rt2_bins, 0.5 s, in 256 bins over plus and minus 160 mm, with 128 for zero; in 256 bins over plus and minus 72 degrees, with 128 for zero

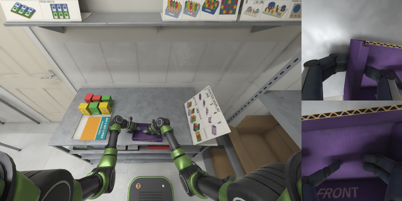R 475 -11 843, 1 2 -100, -5 -100 -2, 48, tips 0 -33 129, 12 31 130, -12 31 130. L 508 134 844, 10 -16 -98, 0 -99 16, 5, tips 0 7 129, 12 -14 129, -12 -16 129. Base. Head 0 50. Camera 107 -1 1749, 64 0 -77, 0 -100 0

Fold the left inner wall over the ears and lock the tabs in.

0 128 128 128 128 128 128 152 128 128 128 128 128 128 128 130 129 128 128 129 123 128 127 255 128 128 127 128 128 128 128 128 128 128 128 128 128 128
